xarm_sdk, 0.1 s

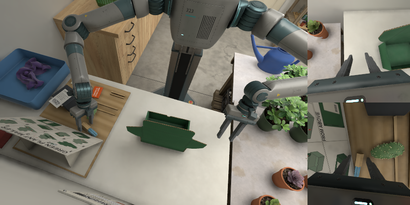R 654 -492 37, 29 -13 -95, -87 38 -32, 62. L 589 243 170, 42 -8 -90, 0 -100 9, 50. Base. Camera 923 -77 875, -52 -7 -85, -22 97 5
right.set_servo_cartesian([654.2, -491.9, 37.0, -161.3, -0.2, -114.0])
right.set_gripper_position(412)
left.set_servo_cartesian([589.0, 242.6, 170.2, 174.6, -24.9, 2.1])
left.set_gripper_position(330)
base.move(0.0, 0.0, 0.0)

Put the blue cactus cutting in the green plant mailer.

right.set_servo_cartesian([654.7, -492.3, 32.4, -161.3, -0.1, -113.8])
right.set_gripper_position(385)
left.set_servo_cartesian([588.7, 242.6, 170.2, 174.6, -24.9, 2.1])
base.move(0.0, 0.1, 0.0)
